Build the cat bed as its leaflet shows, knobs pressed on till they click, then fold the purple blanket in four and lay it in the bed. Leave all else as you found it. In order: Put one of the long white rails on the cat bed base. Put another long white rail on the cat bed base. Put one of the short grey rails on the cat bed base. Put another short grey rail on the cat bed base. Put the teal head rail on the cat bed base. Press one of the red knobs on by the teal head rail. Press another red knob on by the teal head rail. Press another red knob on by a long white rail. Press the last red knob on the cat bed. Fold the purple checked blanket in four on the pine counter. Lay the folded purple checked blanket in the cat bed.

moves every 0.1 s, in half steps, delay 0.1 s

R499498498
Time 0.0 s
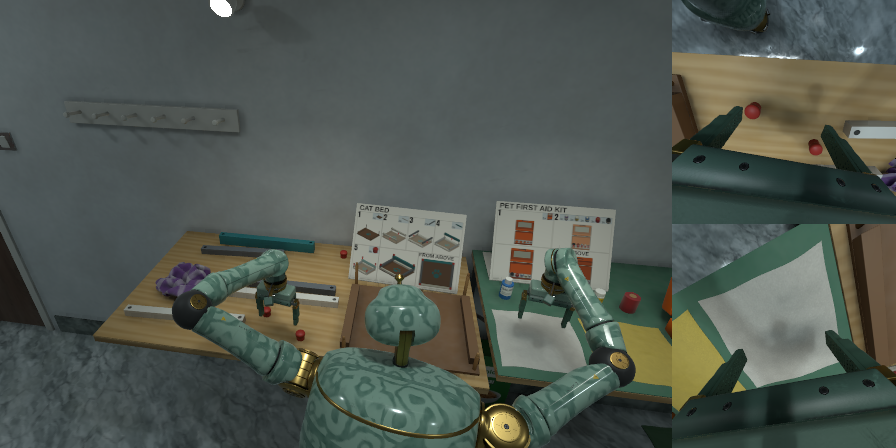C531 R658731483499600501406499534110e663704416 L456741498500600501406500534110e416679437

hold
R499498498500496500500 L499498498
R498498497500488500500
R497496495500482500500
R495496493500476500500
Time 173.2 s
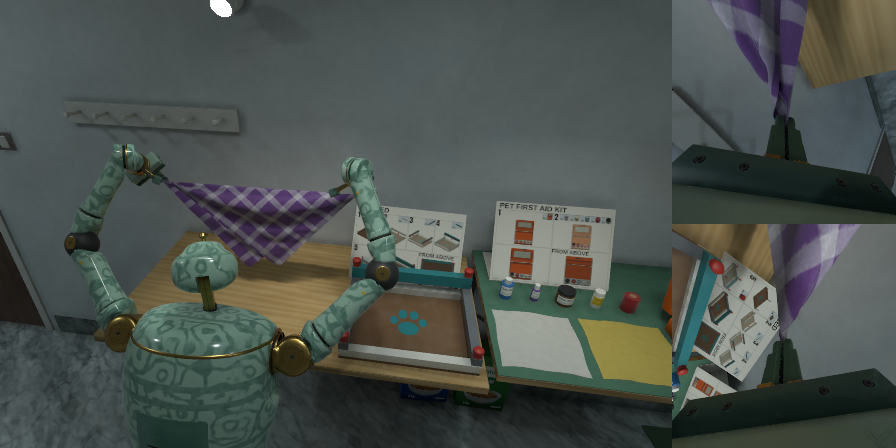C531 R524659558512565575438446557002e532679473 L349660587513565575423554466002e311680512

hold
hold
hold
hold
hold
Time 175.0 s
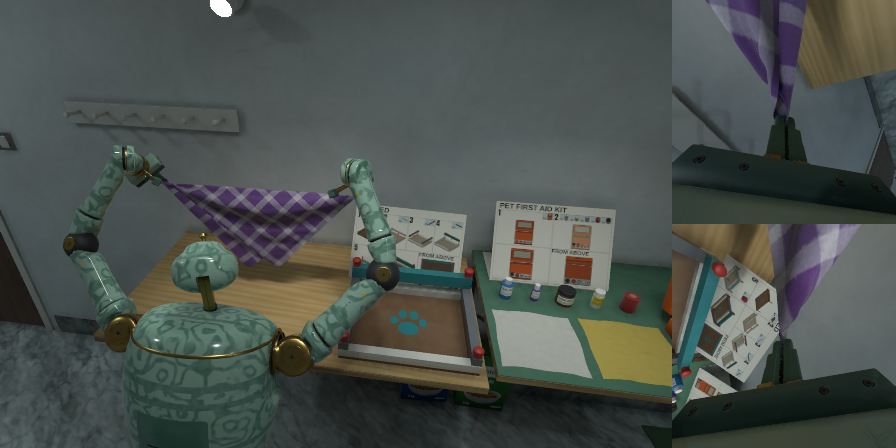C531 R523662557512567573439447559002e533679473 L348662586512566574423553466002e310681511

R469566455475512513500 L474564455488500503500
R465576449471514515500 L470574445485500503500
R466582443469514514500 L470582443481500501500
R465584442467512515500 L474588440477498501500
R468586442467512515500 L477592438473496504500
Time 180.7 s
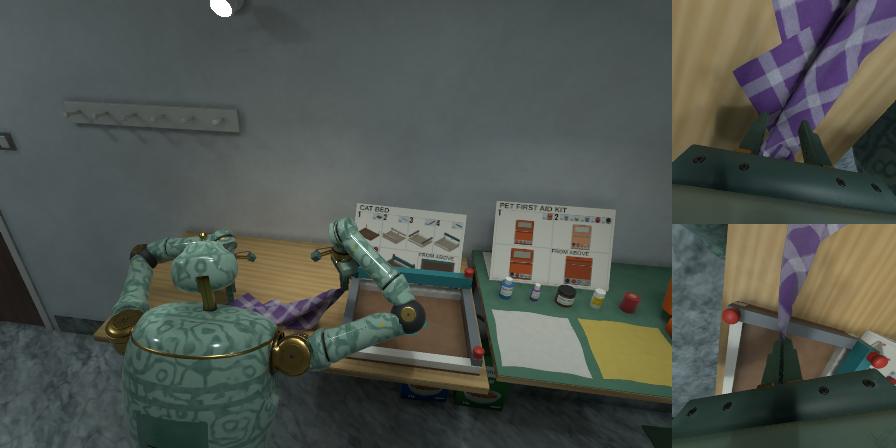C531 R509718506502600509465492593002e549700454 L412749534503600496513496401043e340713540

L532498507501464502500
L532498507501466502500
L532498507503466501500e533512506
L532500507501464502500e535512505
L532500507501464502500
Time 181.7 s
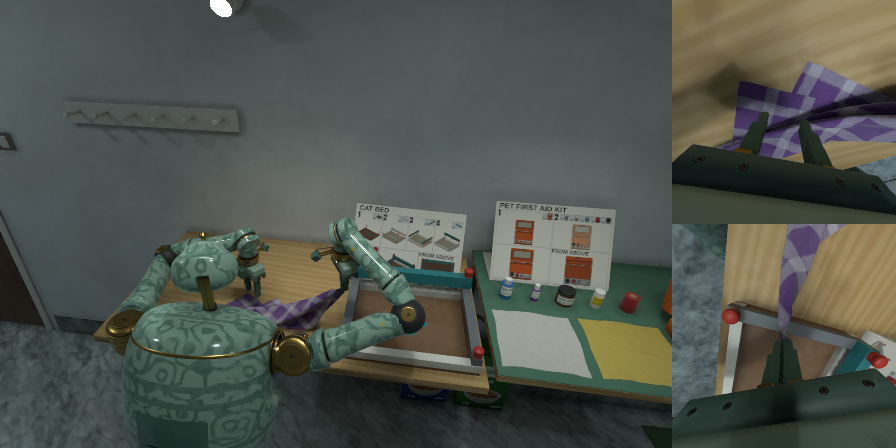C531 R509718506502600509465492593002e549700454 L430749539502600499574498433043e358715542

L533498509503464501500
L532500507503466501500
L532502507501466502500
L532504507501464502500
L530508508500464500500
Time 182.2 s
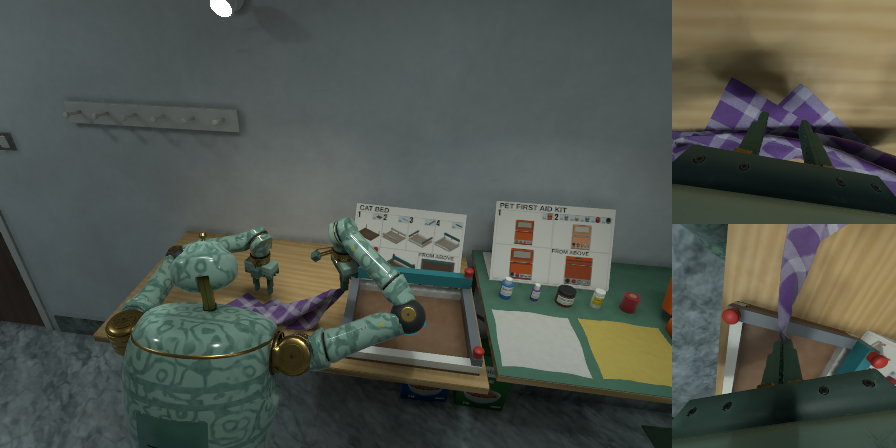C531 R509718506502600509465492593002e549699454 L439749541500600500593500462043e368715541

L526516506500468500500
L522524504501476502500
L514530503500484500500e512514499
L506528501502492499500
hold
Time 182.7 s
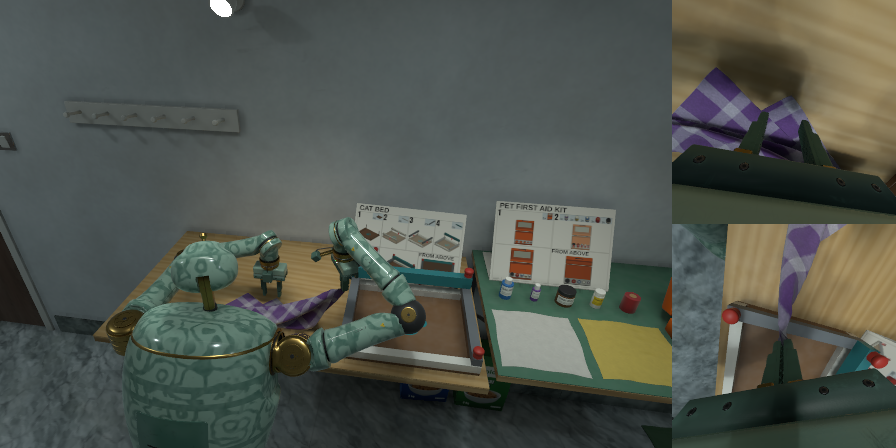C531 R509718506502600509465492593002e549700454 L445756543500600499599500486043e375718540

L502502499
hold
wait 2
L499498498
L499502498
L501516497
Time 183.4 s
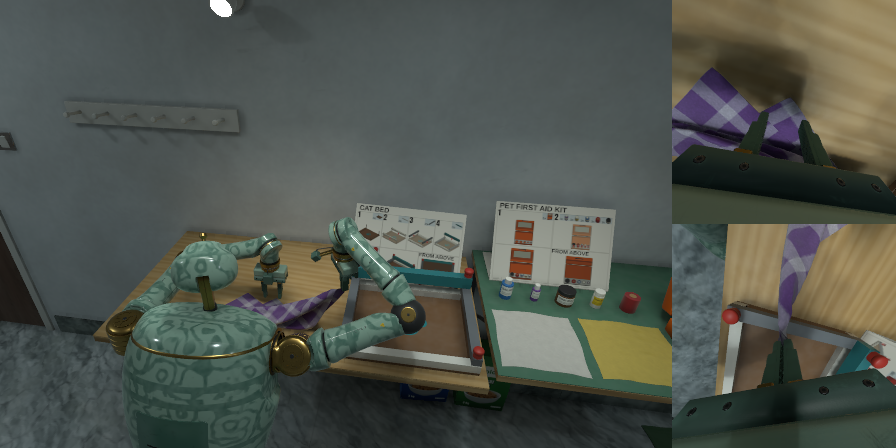C531 R509718506502600509465492593002e549700454 L445757543500600500599500486043e375719540

L503528498
L503530498
L502528496
L501520497
L500514500
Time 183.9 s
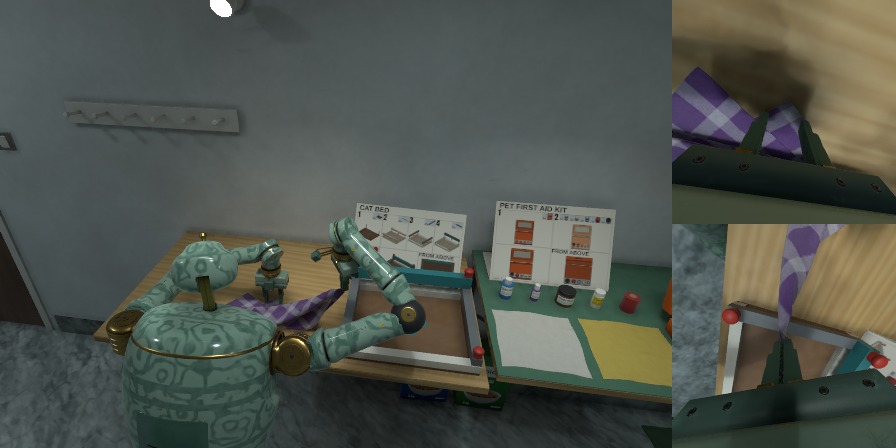C531 R509718506502600509465492593002e549700454 L446764543500600500599500486043e375724540

L500506500500500500497
hold
hold
hold
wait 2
L498504501500500500492
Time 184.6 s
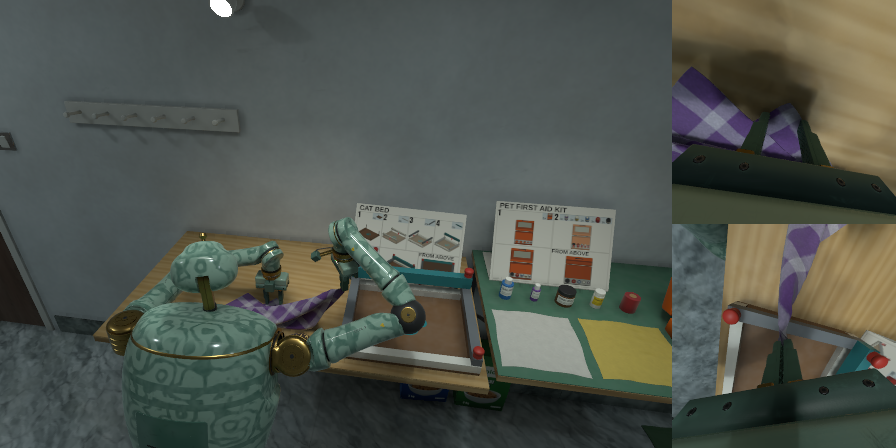C531 R509718506502600509465492593002e549700454 L446765542500600500599500486040e375725540

L499504503500500500490
L498504501500500500490
L499504498500500500490
L499504498500498500490
L500504500500498500490
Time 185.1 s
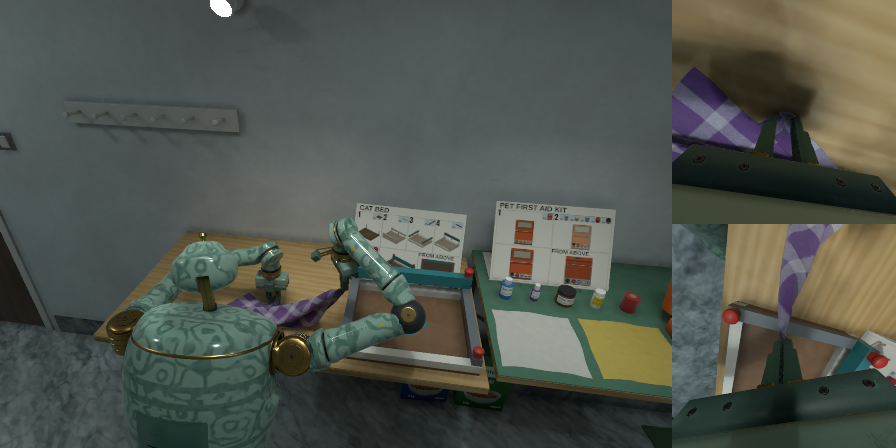C531 R509718506502600509465492593002e549700454 L446765543501600500599499486013e375725540

L500504500500500500494
L499504498501500502495
L497504499
L498504501498500501495
hold
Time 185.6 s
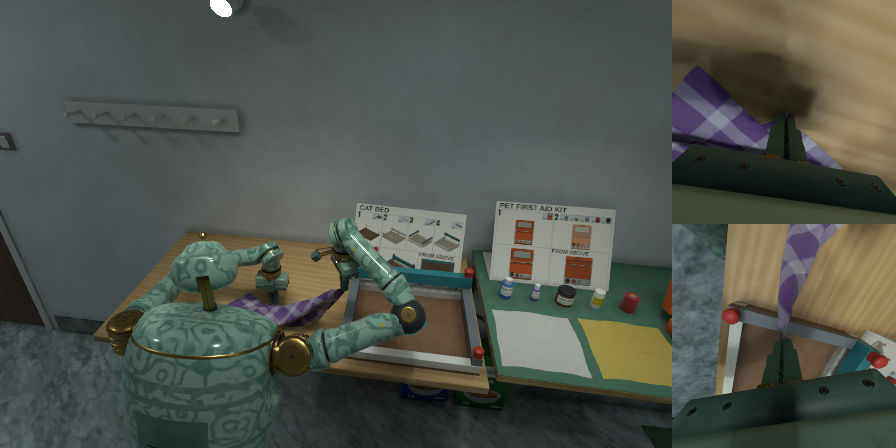C531 R509718506502600509465492593002e549700454 L446765543500600500599500486002e375725540

L499504498
hold
L498504501
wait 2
R499490503506498498500 L497490502503500501500
R497478507513498498500 L493472505504498499500
R496464508522498497500 L490446507508496497500
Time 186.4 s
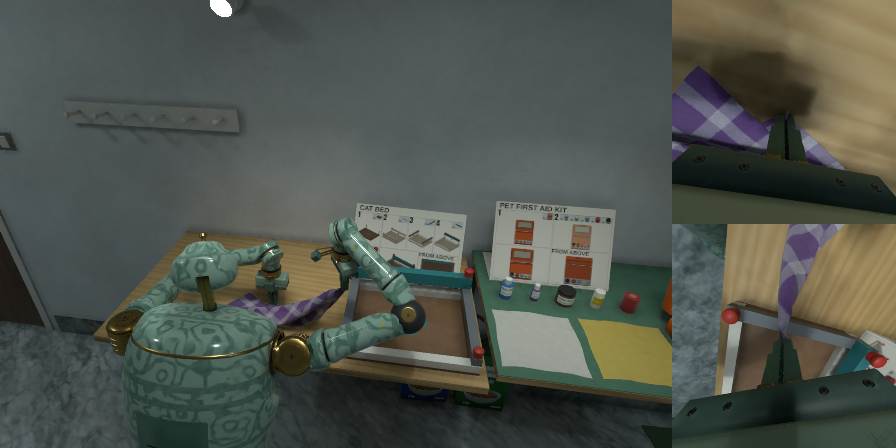C531 R509718507502599511464491593002e549699454 L446764543500600500599500486002e375724540

R493452512530496494500e499498503 L487426509511494498500
R494444516533496492500e498498508 L485416510513494498500
R495442521536496492500 L483410514513494498500
R491436526536494492500 L478404517515494497500
R489430527534494493500 L473398521517494496500
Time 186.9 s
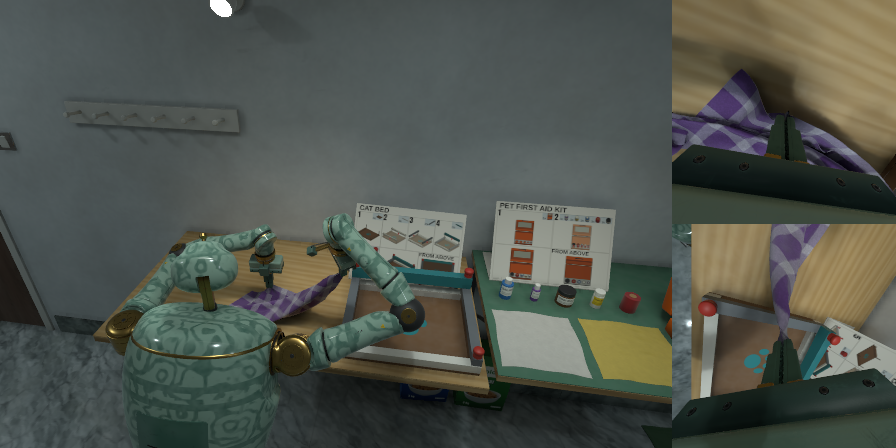C531 R508705511507592537460468586002e548698455 L442744546502599511600499491002e371710540

R488430532532496493500 L470398523519494496500
R487432538529496492500 L466400525521494495500
R485432542524494493500 L462400529521494495500
R484432545523496494500 L459402533521492495500
R482434548518496495500 L456404535523492494500
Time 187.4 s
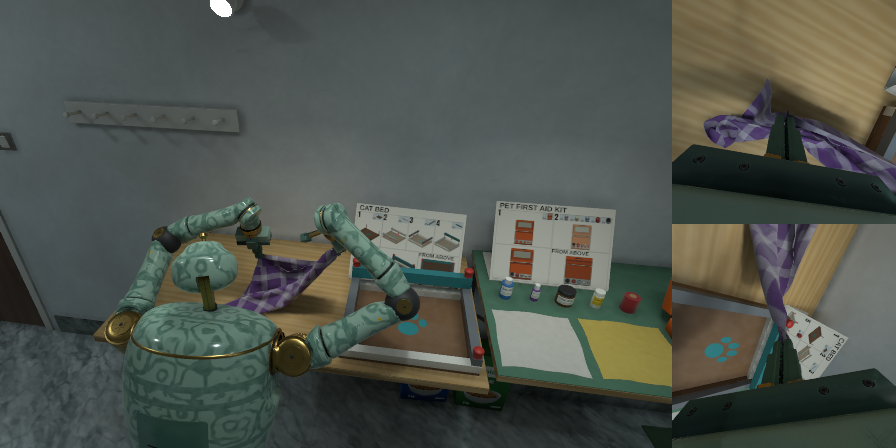C531 R504686521511578561453449573002e544691459 L434716553506596529600495496002e363691535

R482436551515496494500 L454406536524494493500
R481438554513496494500 L451406538525494495500
R482438556511496495500 L449408539527494494500
R481438557511496495500 L449408539526494492500
R481438557513496494500 L451408538526496492500
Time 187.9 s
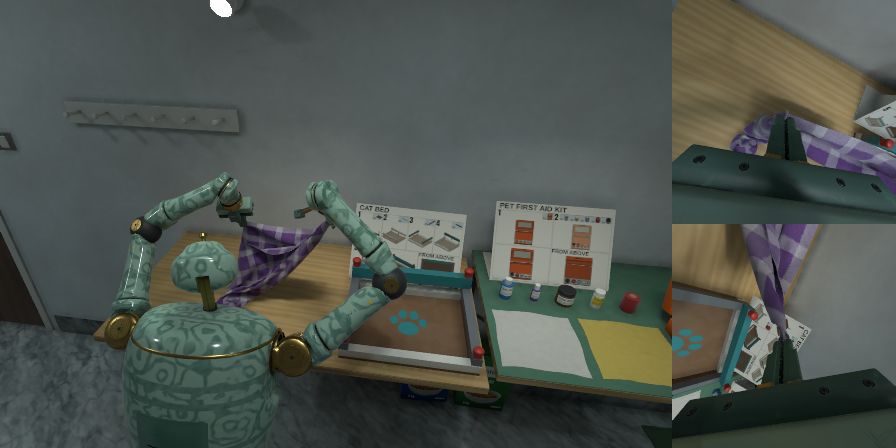C531 R500668535512569571448443564002e536680468 L421690564509586550599489500002e352677527

R482436556515496494500 L452406540529496492500
R481436554517498493500 L451404538529494492500
R481436554519498492500 L451404538528494491500
R481434554519496492500 L451404538529496490500
R481436554520496494500 L451404538532496490500
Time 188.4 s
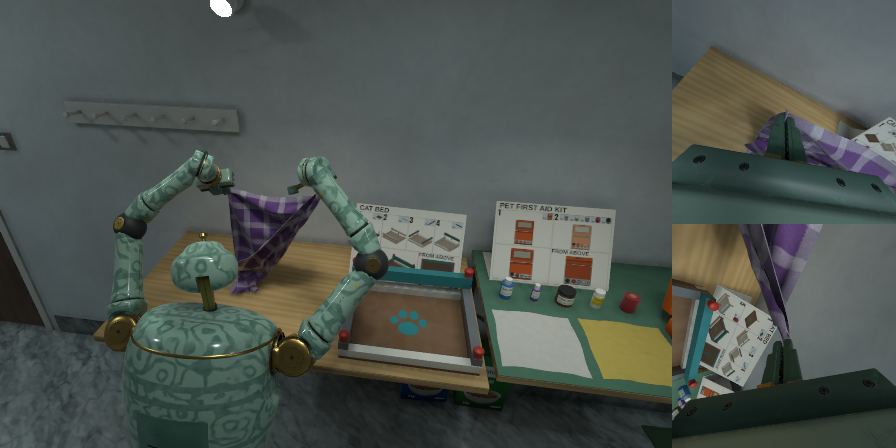C531 R495650551514559580443439555002e524672476 L407664575513570570598481501002e345670520

R481436554522498493500 L453402537532496490500
R483434553523498491500 L453402537532496490500
R482436551522496493500 L454404536530496491500
R486442546520496494500 L460414530528496491500
R487452538518498495500 L466428525523496491500
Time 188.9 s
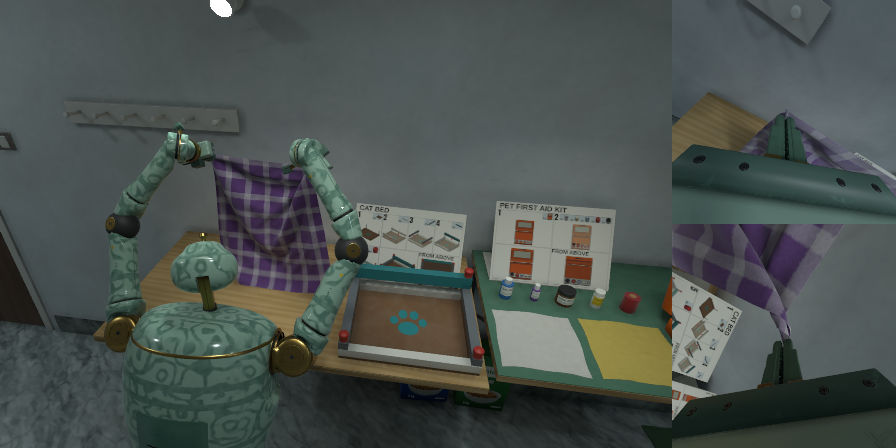C531 R490633566515543589437435542002e511666484 L393637586515546587596472498002e343667516

R490464528514500495500 L476446519517498493500
R495476518509500496500 L485464510512498497500
R497486507 L493482505
hold
R501498497 L499498498502500499500
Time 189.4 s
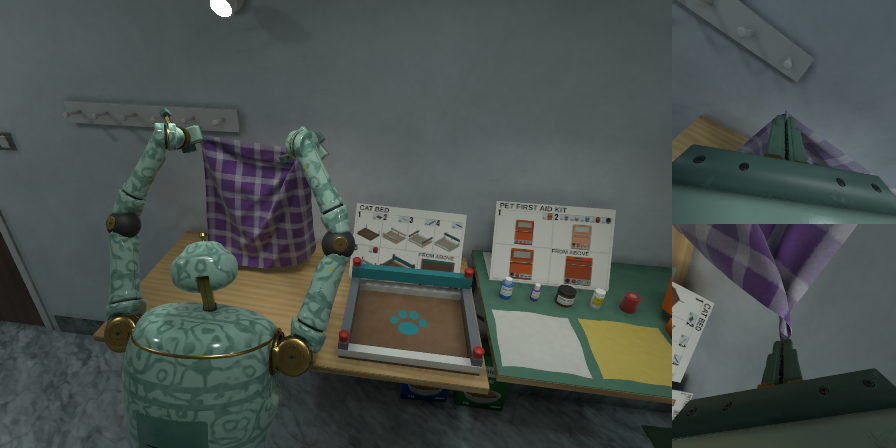C531 R488624574516533593434433535002e503665487 L387625591515533593595468496002e345665515

hold
hold
hold
hold
hold
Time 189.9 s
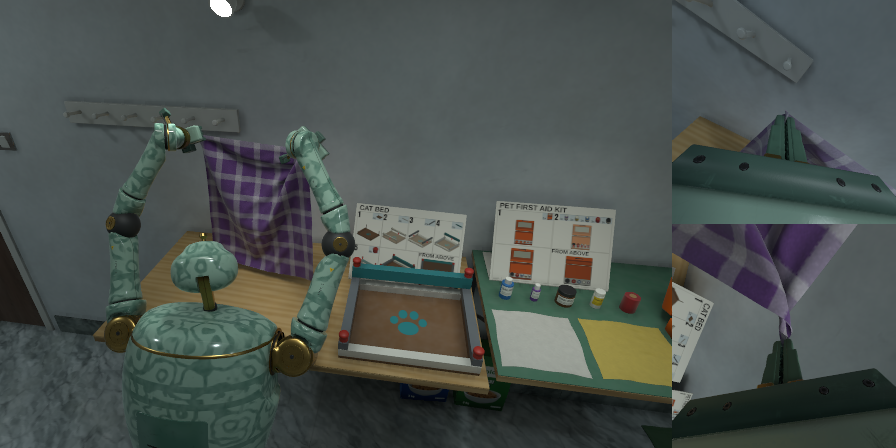C531 R488624574516533593434433535002e503665487 L387624591516533593595468496002e344666515

hold
hold
hold
hold
hold
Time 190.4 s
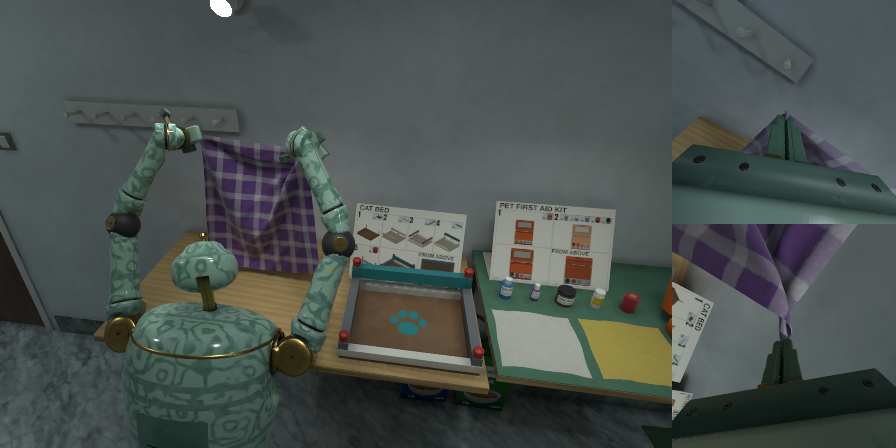C531 R488624574516533593434433535002e503665487 L387625591516533593595468496002e344666515

hold
hold
hold
hold
hold
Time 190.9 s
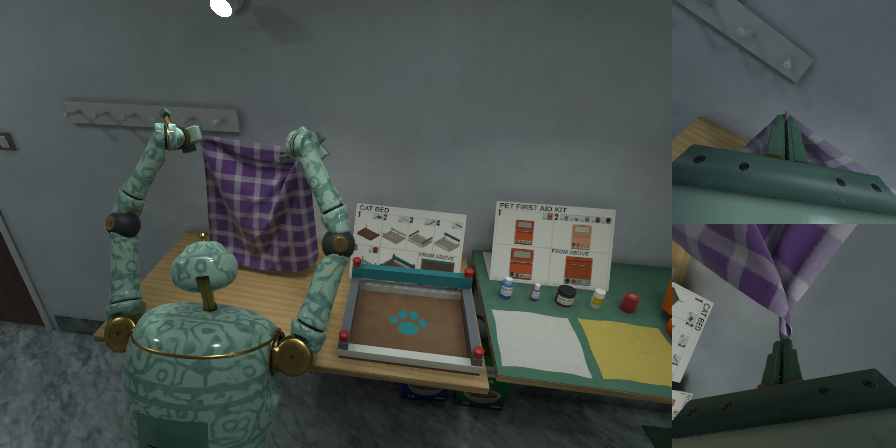C531 R488624574516533593434433535002e503665487 L387625591516533593595468496002e344666515

hold
hold
hold
hold
hold
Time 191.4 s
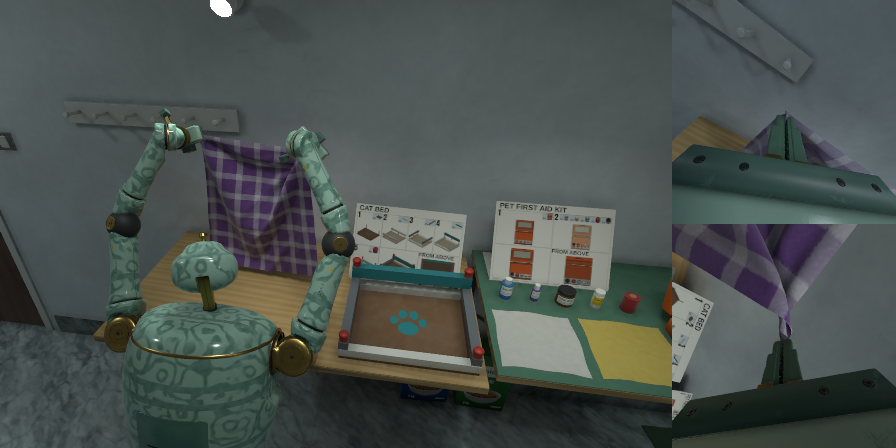C531 R488624574516533593434433535002e503665487 L387625591516533593595468496002e344666515

hold
hold
hold
hold
hold
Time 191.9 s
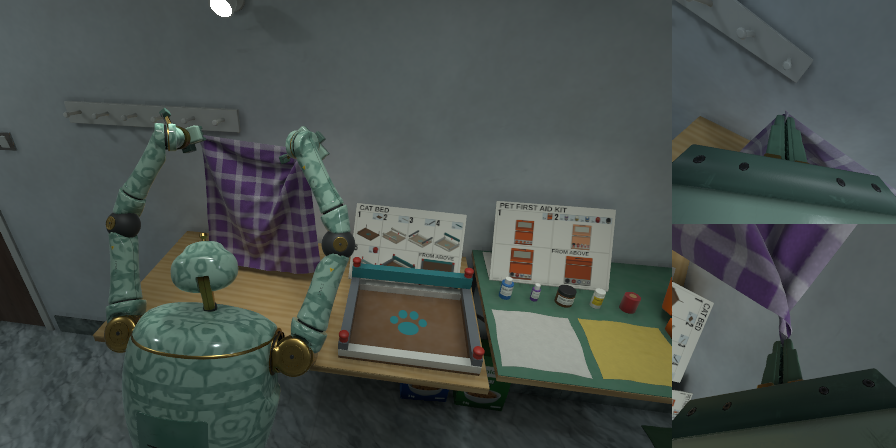C531 R488624574516533593434433535002e503665487 L387625591516533593595468496002e344666515

hold
hold
hold
hold
hold
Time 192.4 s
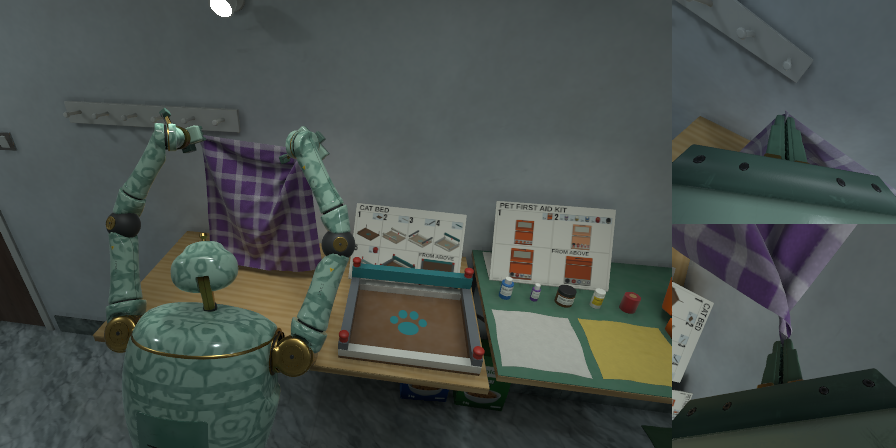C531 R488624574516533593434433535002e503665487 L387625591516533593595468496002e344666515

hold
hold
hold
hold
hold
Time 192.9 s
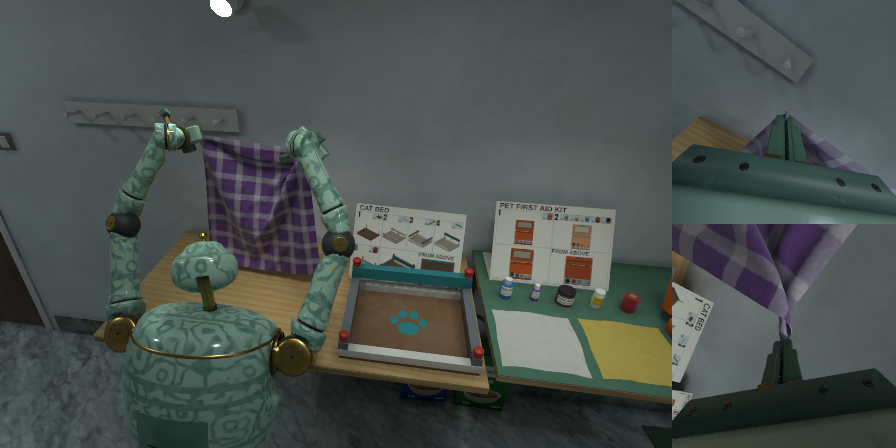C531 R488624574516533593434433535002e503665487 L387625591516533593595468496002e344666515

hold
hold
hold
hold
hold
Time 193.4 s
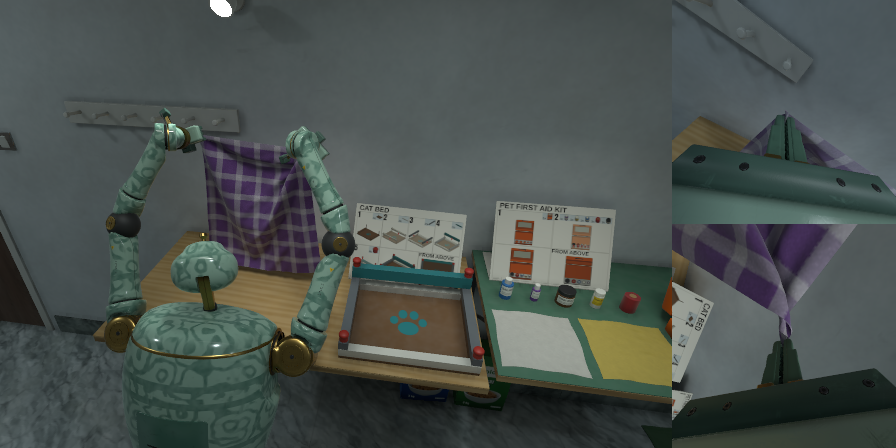C531 R488624574516533593434433535002e503665487 L387625591516533593595468496002e344666515

hold
hold
R501510497496500501500 L501512497496500501500e499504506
R499526496489500502500 L501526494487500502500e502506506
R498544494481500504500 L500544493479500502500
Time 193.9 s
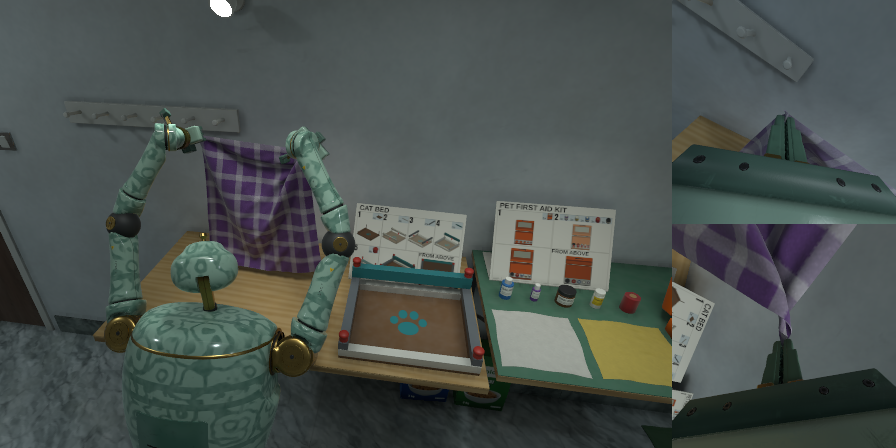C531 R488625573516534593434434536002e503665487 L387626590516534593595468496002e344666516

R498556489473498504500 L500556490475500503500
R494556480475498505500 L498556479476500504500
R493550466478500507500 L497550463481500504500
R491538438484500509500 L490538436493500500500
R486530413488498511500 L486530413502500499500
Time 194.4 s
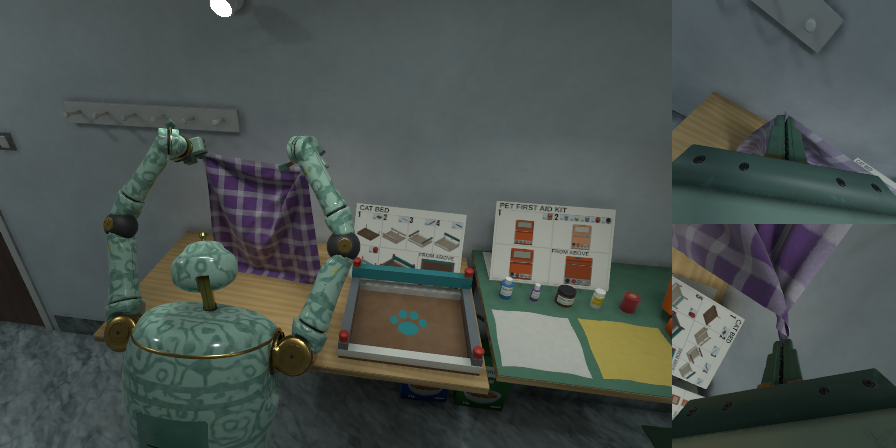C531 R487640569513553584437439548002e507666486 L387640586514552584596471502002e340668517

R484528399492498513500 L483526400506500498500
R488528397492500513500e547512463 L483526398506500498500
R486530398490500514500 L483530398504500499500
R484530399490498514500 L484530399502500496500
R485532396489498515500 L485532396496500491500
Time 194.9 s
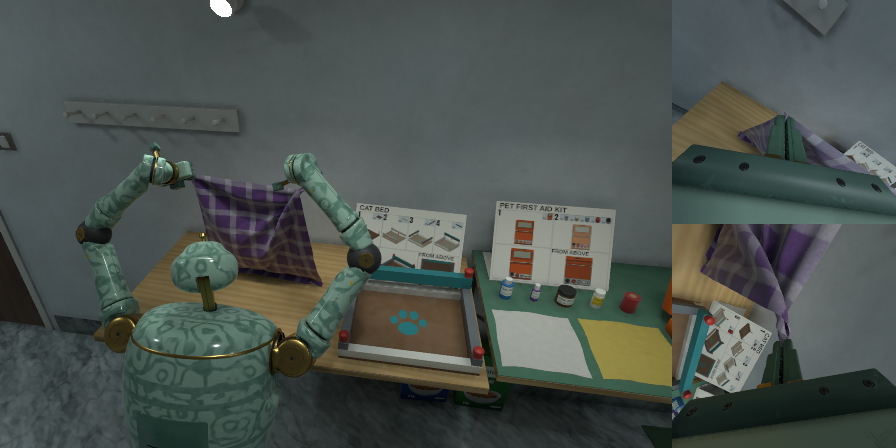C531 R483648544506560580444436552002e521669476 L383648560515546587595469500002e321672511

R485538396487498516500 L483538398487502487500
R486542405487498516500 L484542406480504485500
R487544414485496517500 L486544415472504480500
R490546425484496516500 L488544423466504482500
R491548434482496512500 L490548432464504486500
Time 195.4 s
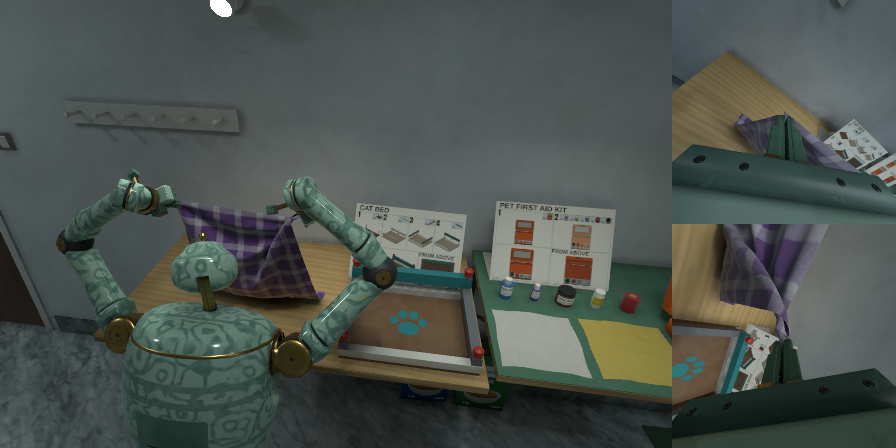C531 R478659517494567574452433557002e531674466 L378659534524555580590457502002e311675505

R490554444478496507500e517520503 L492552442464502490500
R492558452477496501500 L493556451463504499500e497516517
R494560463474496498500 L494560463463504506500
R495560472472496495500 L498560472464504510500
R496558481471496493500 L498558479466506514500
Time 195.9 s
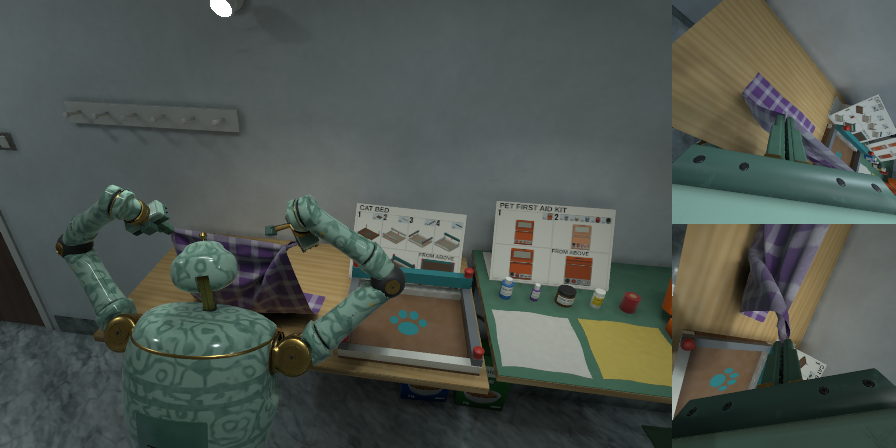C531 R476675503488580559453443568002e536679466 L376675520529577557589456514002e308679508

R498556487472496490500 L497556485468506517500
R499556491473496489500 L498556489469506519500
R499556491473496489500 L499556491469506519500
R500554493472496488500 L499554491470506520500e506508513
R500552493473496489500 L497550492470506520500e507506510
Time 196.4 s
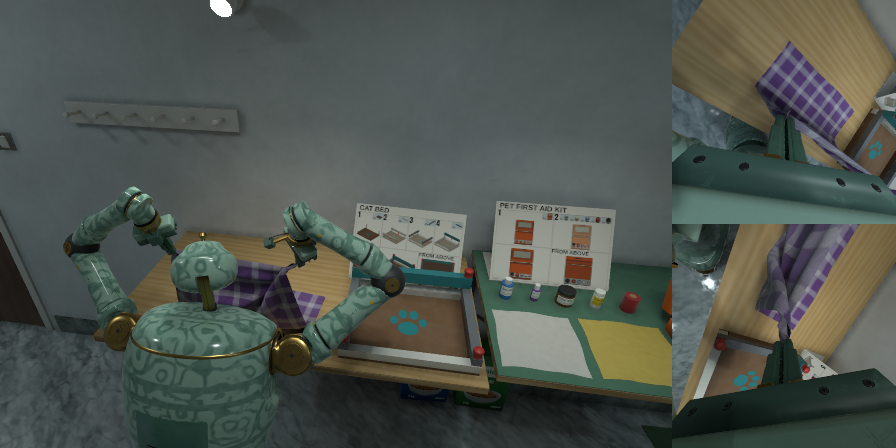C531 R475691500494593536447467578002e536682470 L376691516517594530595476520002e310684513

R500546493476496490500 L497544492474504518500
R500538493482496491500 L498538494479504515500
R499526496487498495500 L498526494485502510500e505500504
R499516496491498497500 L499516496490502507500e501496497
R499508496 L501508497495500503500
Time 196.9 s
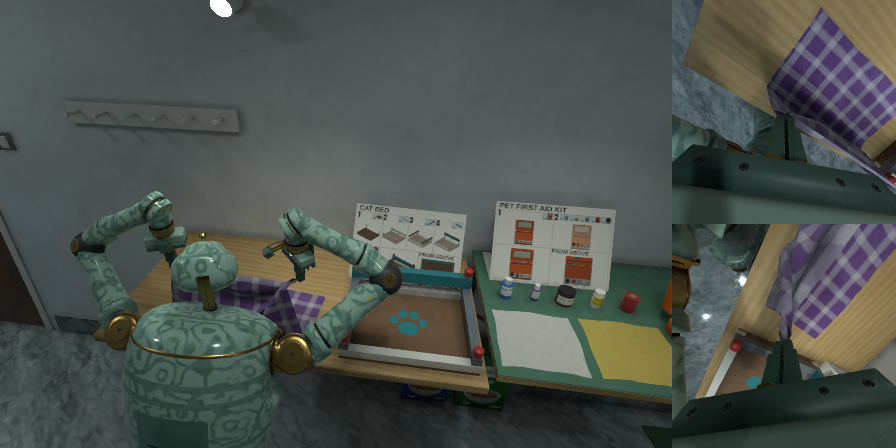C531 R475703499501599516442487581002e535685475 L375703515503600507598496518002e312685516

R501502497499500498500 L499502498498500501500
hold
hold
hold
hold
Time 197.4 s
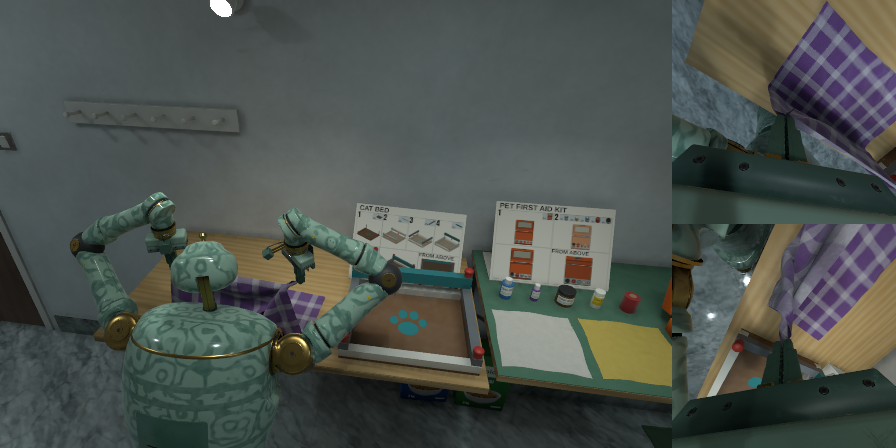C531 R475704498502599514442490581002e535685476 L375704515501600505598498518002e312685516

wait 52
R501500502 L500500500
R502508511496500501500 L502508511498500501500
R503518522493500500500 L505518525496500501500
R506530540488500501500 L507530546491500501500
R509540552484500501500 L507540560489500502500
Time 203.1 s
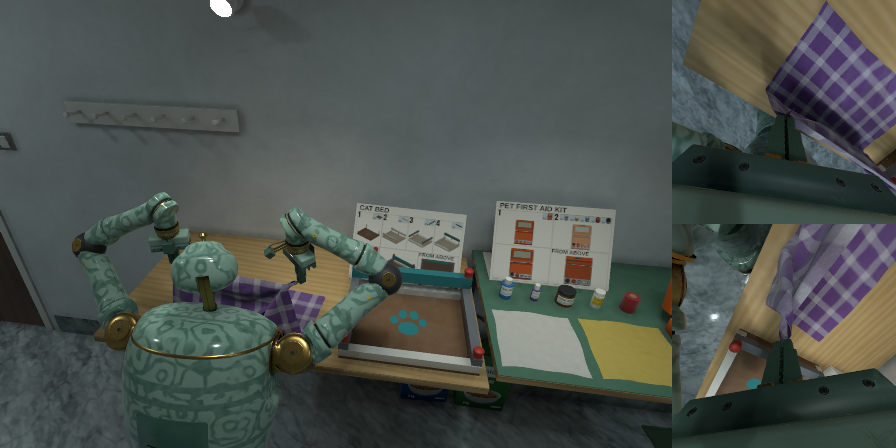C531 R476707502502599510442493581002e536686477 L376707519501600502598499518002e312687517

R510548561482500502500 L510548568487500502500
R510552564481500504500 L514552573487500502500
R511556565481500504500 L512556574487500502500
R510558564482500502500 L512558574487500502500
R509560562482500502500 L513560571485500503500
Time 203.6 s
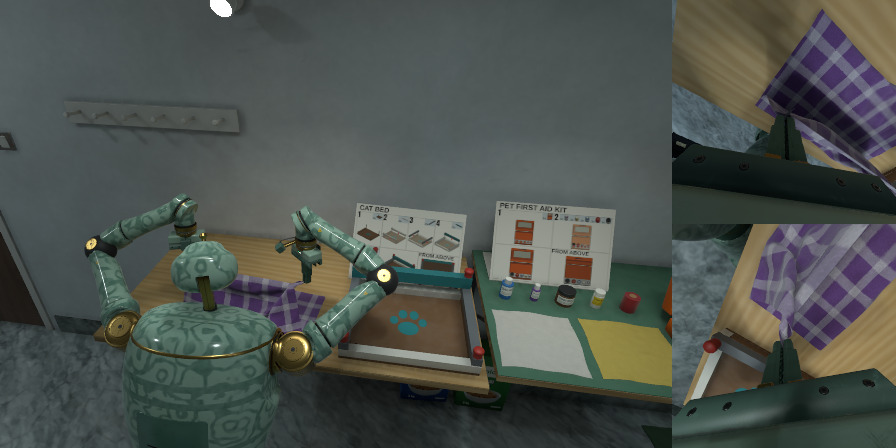C531 R479722520498600491442506581002e535693485 L380722539499599488598504518002e316694524

R509562559482500502500 L511562570485500503500
R509564559484500501500e481534540 L510564568487500502500
R508566558484498501500 L509566566487500502500
R507570556484498501500 L510568564487500502500
R507570553485500503500 L510570561488500503500
